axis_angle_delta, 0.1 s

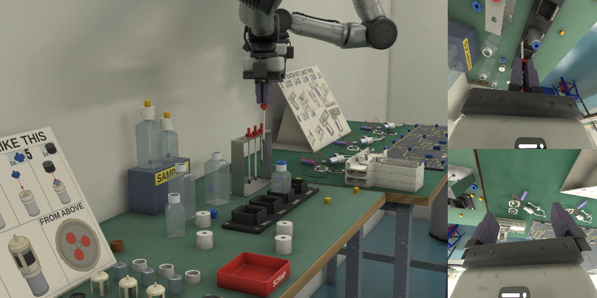R 196 -193 281, 0 0 -100, 0 -100 0, 94. L 206 199 266, 0 0 -100, -98 18 0, 7. Base. Camera 65 1759 479, 15 -96 -21, -99 -15 -2

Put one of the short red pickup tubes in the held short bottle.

right position: 0.0 0.0 0.0; rotation: -0.96 -0.28 0.02 0.1
left position: -4.0 2.9 -2.2; rotation: -0.07 0.09 0.99 4.5; gripper: 0.0
base: 0.0 0.0 0.0
